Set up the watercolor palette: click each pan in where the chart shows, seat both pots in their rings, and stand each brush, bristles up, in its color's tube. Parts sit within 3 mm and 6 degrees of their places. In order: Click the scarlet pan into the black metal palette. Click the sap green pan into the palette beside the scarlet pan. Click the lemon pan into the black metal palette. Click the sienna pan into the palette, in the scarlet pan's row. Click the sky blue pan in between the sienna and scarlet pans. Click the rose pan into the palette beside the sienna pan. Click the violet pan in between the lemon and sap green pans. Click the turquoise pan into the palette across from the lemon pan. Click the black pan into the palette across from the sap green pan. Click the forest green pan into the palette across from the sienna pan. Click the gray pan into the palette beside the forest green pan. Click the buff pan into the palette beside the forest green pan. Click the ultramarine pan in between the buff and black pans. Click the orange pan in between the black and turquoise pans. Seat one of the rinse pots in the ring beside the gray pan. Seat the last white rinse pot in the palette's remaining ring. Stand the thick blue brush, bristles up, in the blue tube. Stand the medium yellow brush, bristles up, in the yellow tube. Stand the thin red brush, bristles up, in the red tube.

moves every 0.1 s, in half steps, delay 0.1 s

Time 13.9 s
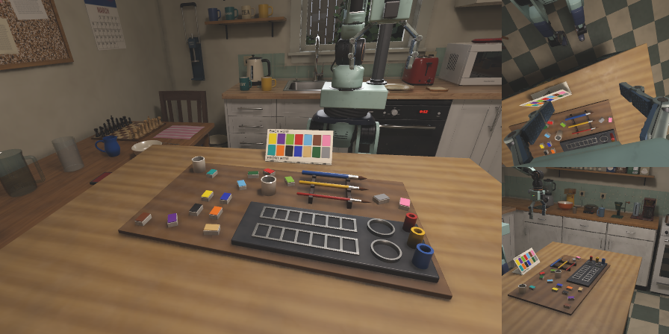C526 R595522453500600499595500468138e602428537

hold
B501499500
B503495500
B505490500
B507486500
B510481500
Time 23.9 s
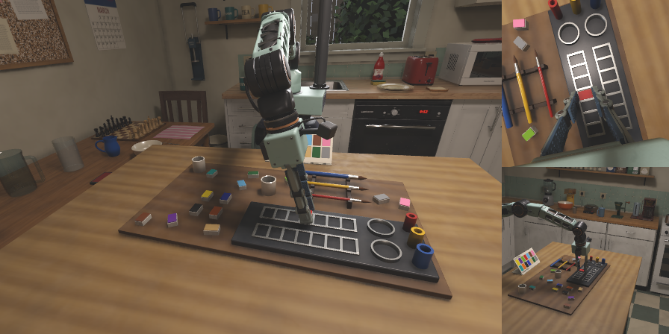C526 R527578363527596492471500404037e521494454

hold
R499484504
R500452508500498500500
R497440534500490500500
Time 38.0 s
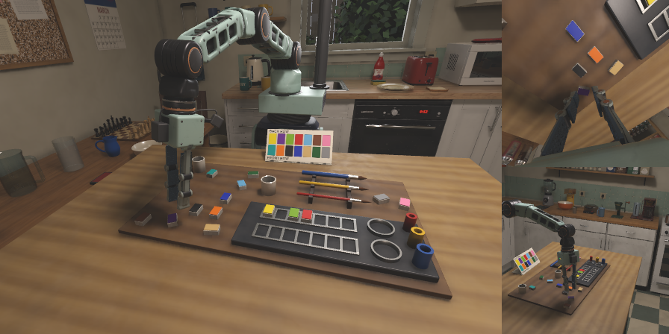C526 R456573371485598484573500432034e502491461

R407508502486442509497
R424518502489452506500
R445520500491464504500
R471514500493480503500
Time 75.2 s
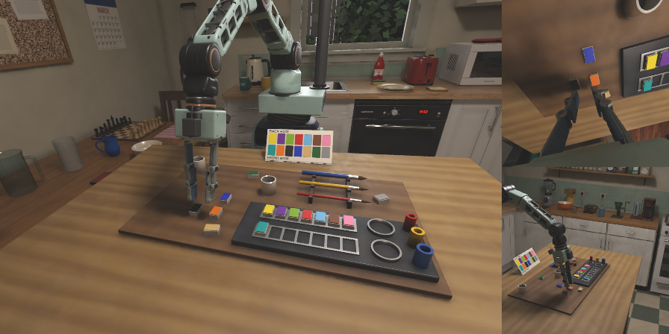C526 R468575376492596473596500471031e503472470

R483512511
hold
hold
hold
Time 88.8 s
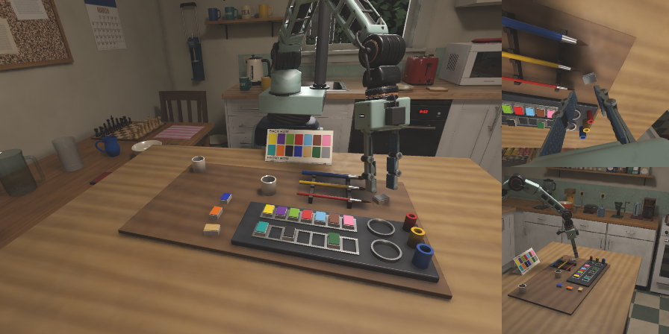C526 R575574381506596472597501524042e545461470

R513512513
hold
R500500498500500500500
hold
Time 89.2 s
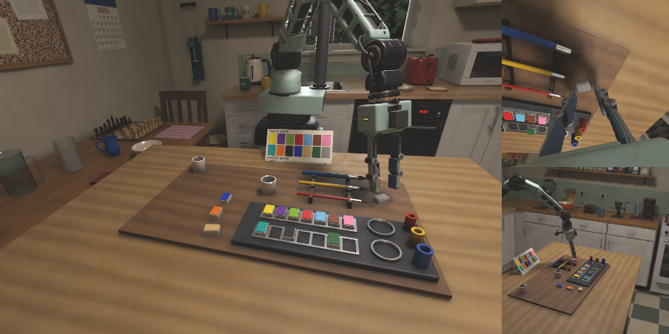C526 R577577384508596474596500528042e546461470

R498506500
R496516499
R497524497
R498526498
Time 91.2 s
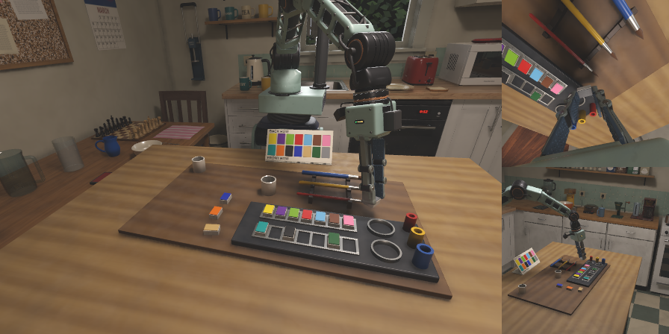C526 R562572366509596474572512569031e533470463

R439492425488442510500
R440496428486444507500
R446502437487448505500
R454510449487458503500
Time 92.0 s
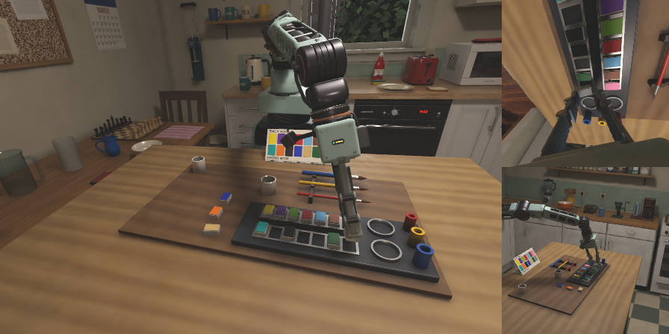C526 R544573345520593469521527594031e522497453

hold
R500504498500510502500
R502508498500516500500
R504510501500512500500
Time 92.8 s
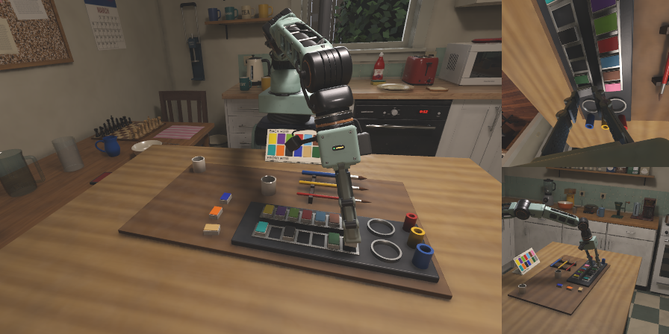C526 R544576344516593467528527592031e523496453

R500508500
hold
R500502500
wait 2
R500502500500500500510
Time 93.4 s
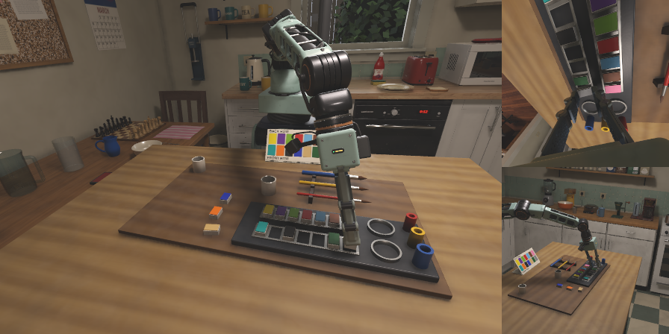C526 R544577344516593467528528592031e523497453

R500502500500500500507
hold
hold
R500494500
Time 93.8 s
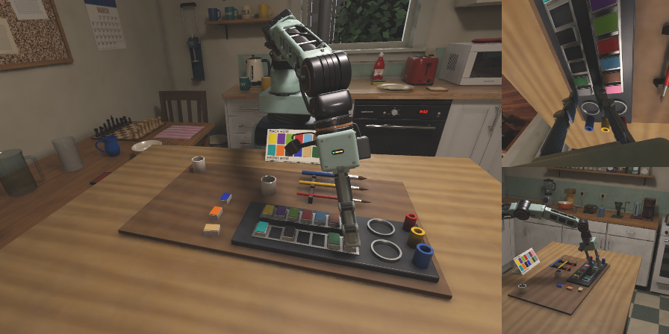C526 R544578344516593467528527592038e523497453

R500486500
R502478500
R500476500
R500480500
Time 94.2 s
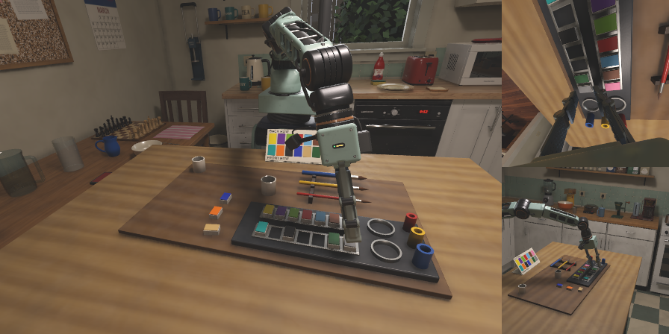C526 R544574345516593467528528592038e523495454

hold
hold
hold
hold
R505508487
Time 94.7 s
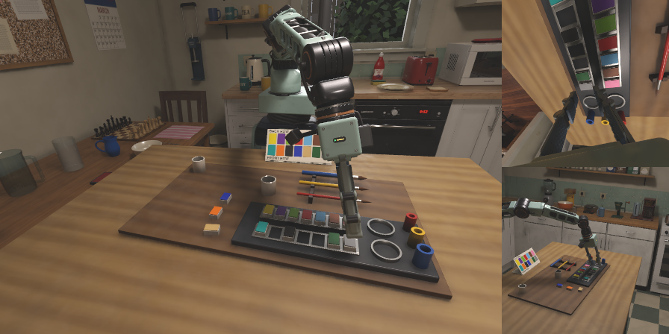C526 R544572345516593467528528592038e523494454

R507516477500500500462
R508516483
R501504494
hold
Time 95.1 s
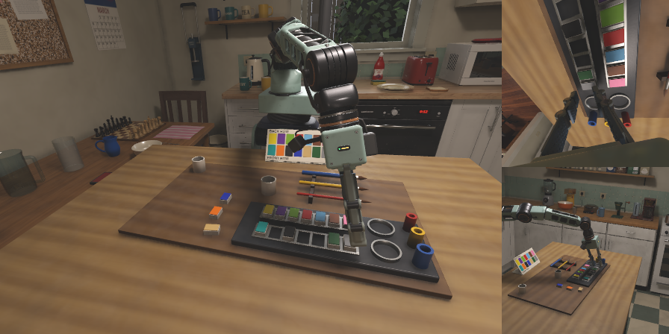C526 R545575342517593468528527592030e527502452

hold
hold
R500500500
R500506500
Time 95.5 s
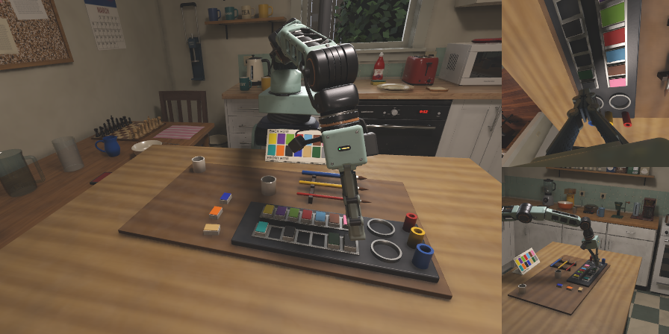C526 R545575341516593467528527592000e527502452

R500512500
R500518500
R500522500
R500534500
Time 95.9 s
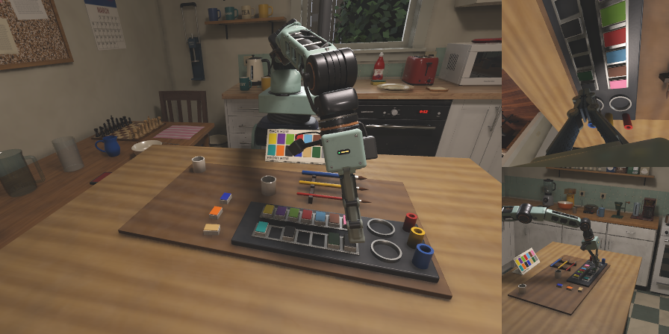C526 R545577341516593467528528592000e527503452

R500552502
R500556502
R500548500
R500524500
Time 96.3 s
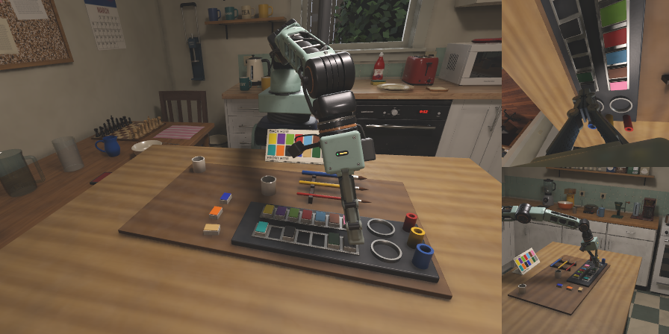C526 R545577341516592465529530591000e527503452

R500498500504498501515
R500488500
R500482502500500500538
R497478512
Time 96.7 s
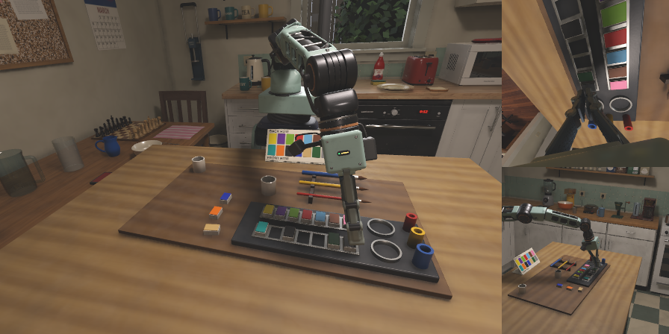C526 R545576341516593467528528592010e527502452

R494478519
R494486517
hold
hold
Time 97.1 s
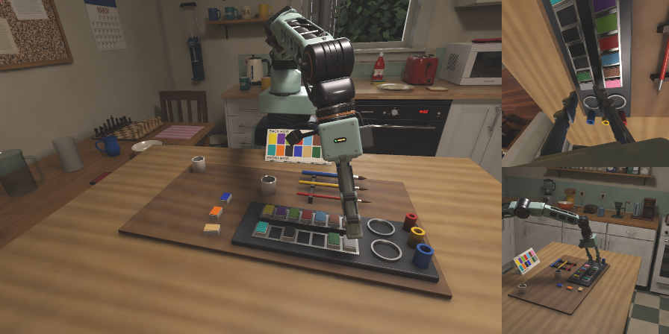C526 R544572344516593467528528592038e523494454

hold
R478484505502514498500
R452472512505528497500
R422478518507542495500
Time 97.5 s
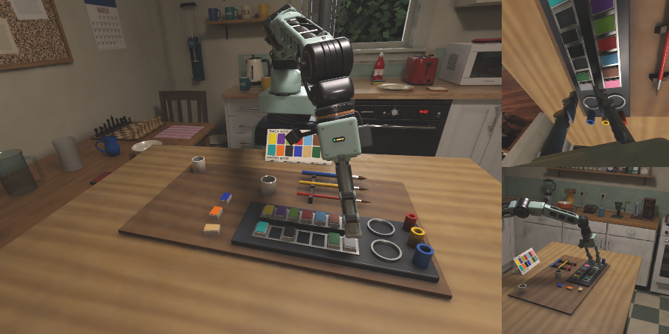C526 R543572345515593467532527591038e523493454

R405496522510556494500
R398506525510560492500
R396508524510560492503
R396508524508560490500
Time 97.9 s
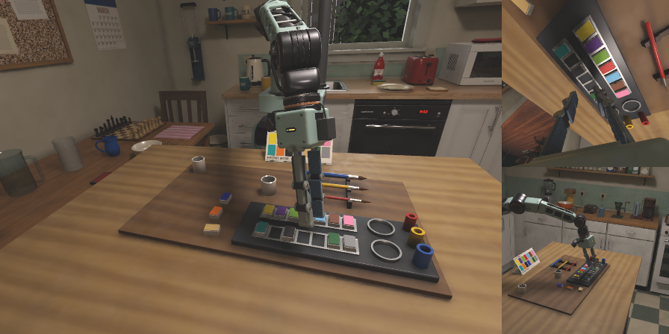C526 R524569349507595468564520574038e517487458

R401510523506560489500
R400510525506560489500
R400510525504560491500
R398512525502560490500
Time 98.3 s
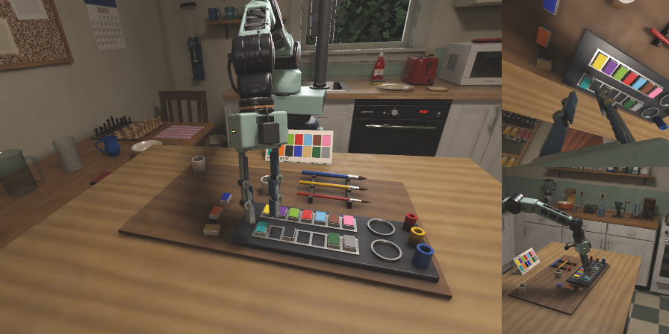C526 R501571354502596472592510538041e510486460

R401514523500558490500
R418520519500546490500
R442524514499534494500
R472516506500518498500
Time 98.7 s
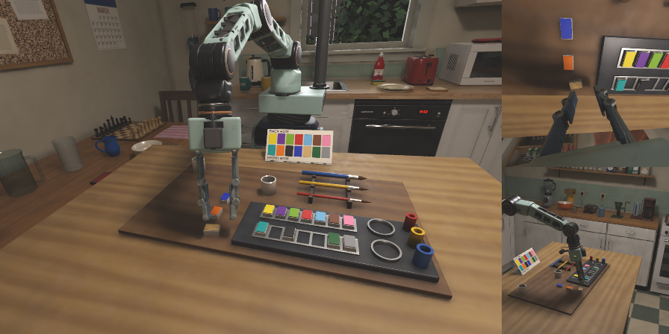C526 R481575359498596473600501498041e503488461

R491504502500506500500
hold
hold
R500512500
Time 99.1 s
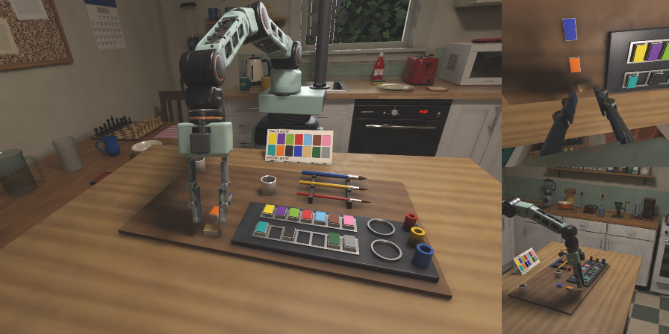C526 R477576360497596473599500489041e502489462

R500522500
R500528500
R500524500e490514500
R502514500e490510500
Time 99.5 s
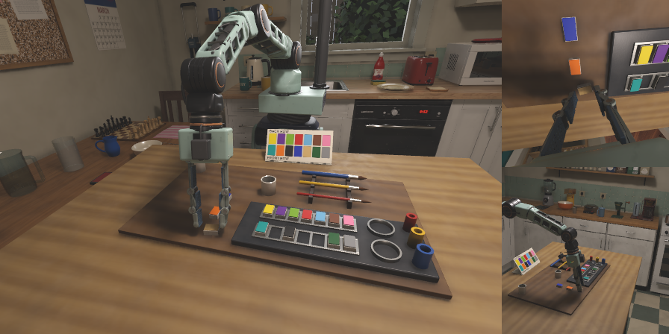C526 R477580360497596473599500489041e501491461

R500504500500500500460e498504500
hold
hold
hold
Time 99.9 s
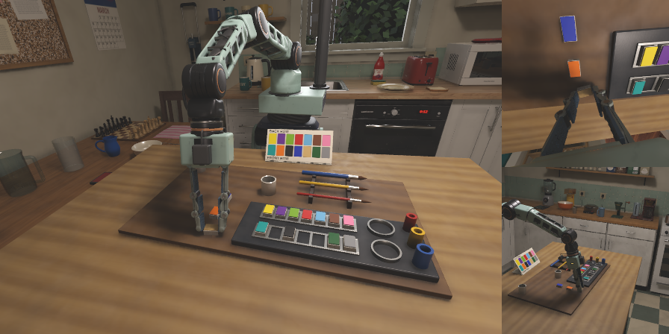C526 R477582360497596473599500489032e500493461

hold
hold
R502496500500498500500
R515474497500488502500
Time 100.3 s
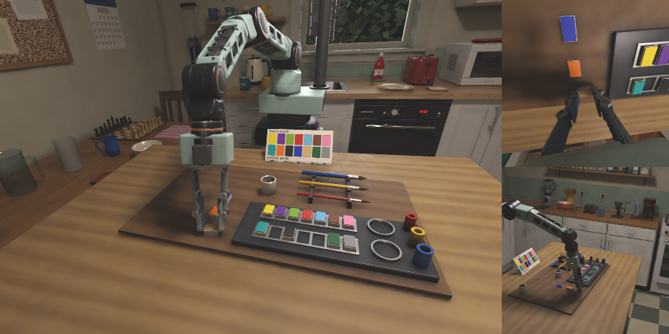C526 R477582360497596473599500489031e500493461

R533452491501474504500
R556452486501458506500
R576468482500444508500
R582482481498438508500
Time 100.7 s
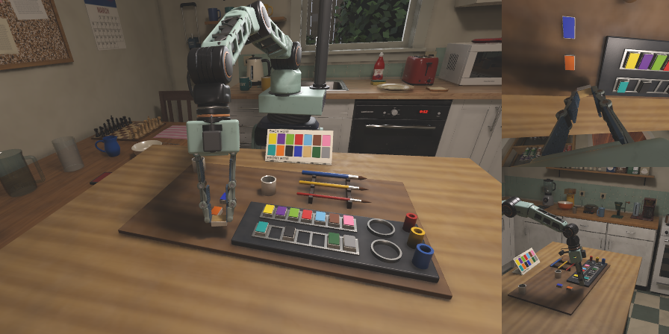C526 R484574358499596473600503508031e503489461

R584484480498434508500
R582488481496436507500
R584490480494436507500
R584490480494436507500
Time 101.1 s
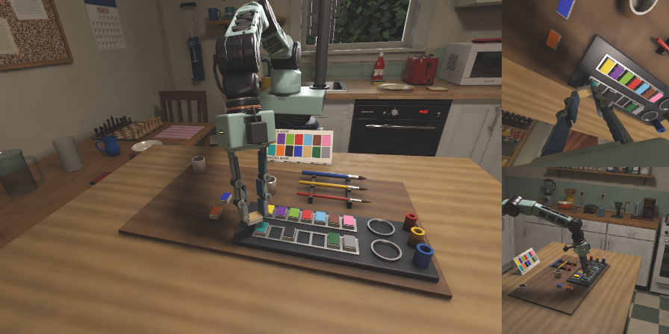C526 R502571354506596472584510553031e507489460

R582490481495436505500
R580496481493436505500
R578502480491440504500
R567516484491450502500
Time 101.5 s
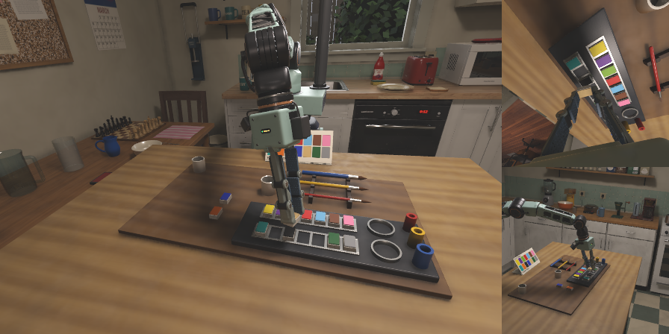C526 R520569350515595473549516586031e513493456

R547528490494464501500
R522522495498482500500
R507508497
hold
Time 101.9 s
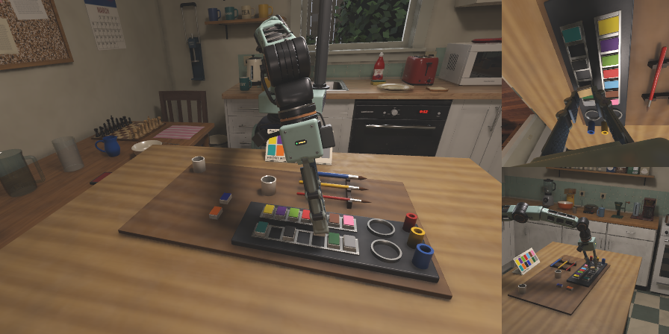C526 R530573348521594474523521595031e518500454

hold
R498508500500506500500
R498518502500512500500
R500518502
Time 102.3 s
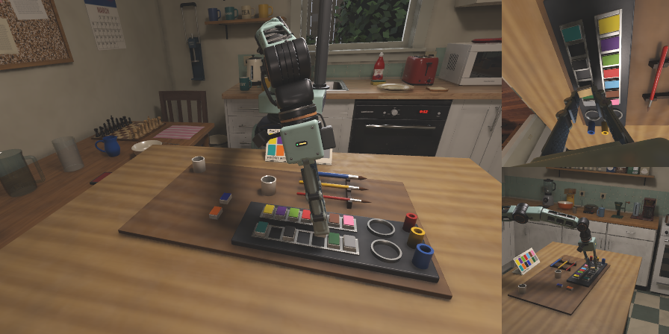C526 R530574348521594474525520595031e518501453

R500512500
R498510500
R500508500
R500506500
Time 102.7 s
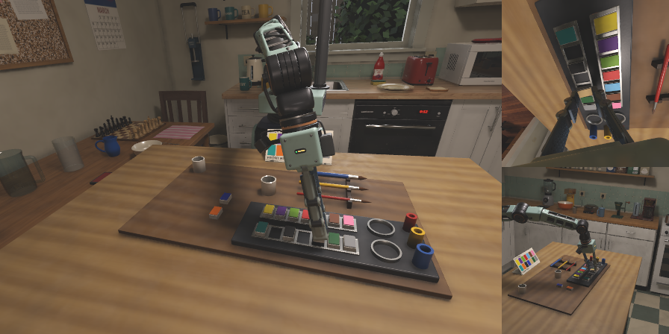C526 R530577348520594473528520594031e517500454

hold
R500502500
hold
hold
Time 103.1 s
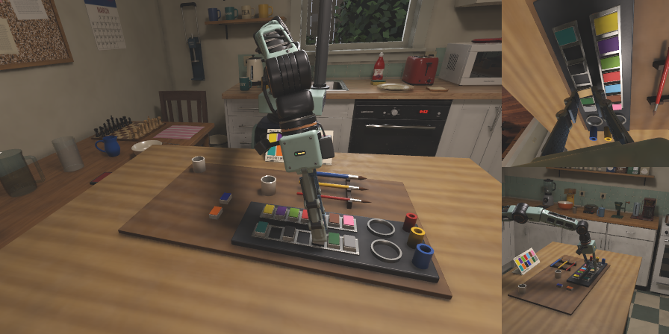C526 R530578348520594473528521594031e517500454

R500500500500500500510
R500500500500500500507
hold
hold
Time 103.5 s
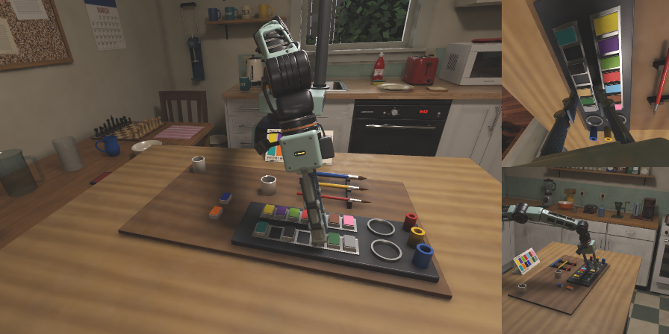C526 R530578348520594473528521594038e517500454

R500494500
R500484500
R500478500
R500476500
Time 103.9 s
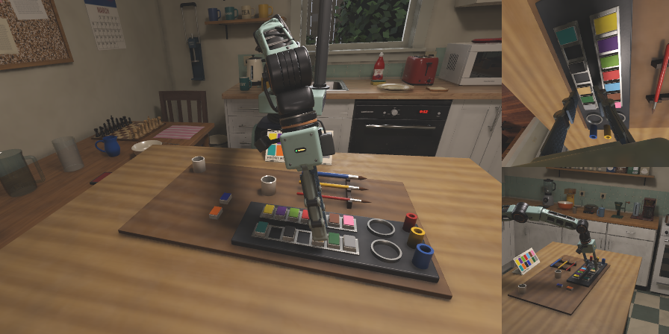C526 R530576348520594473528521594038e517499454

R500482500
hold
hold
hold
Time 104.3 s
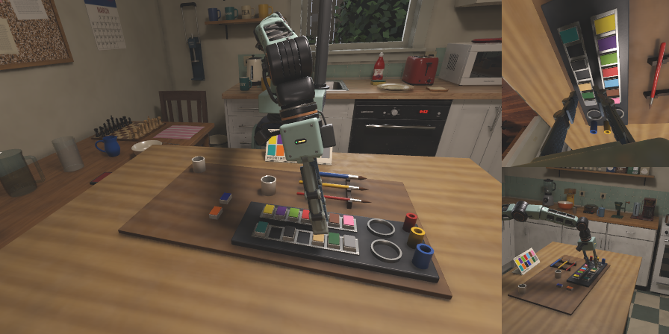C526 R530573348520594473528521594038e517498454

R505508489
R507514479500500500462
R508514483
hold
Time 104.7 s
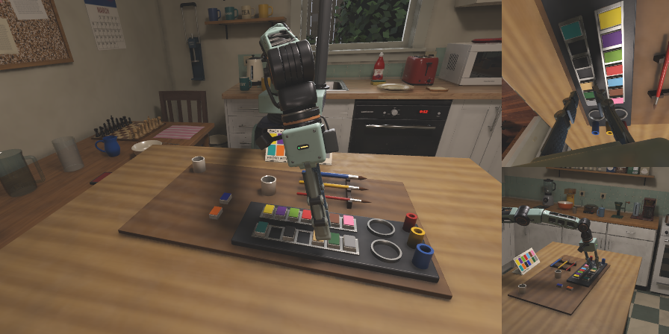C526 R531575345520594473528520594031e521505452

R498498500
hold
hold
hold
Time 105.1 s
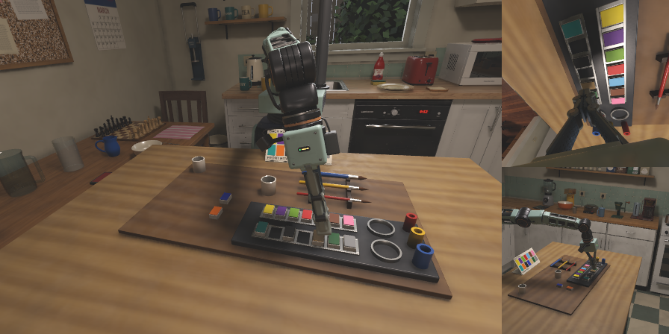C526 R531575345520594473528521594000e523508452

R500506500
R500512500
R500518500
R500522500
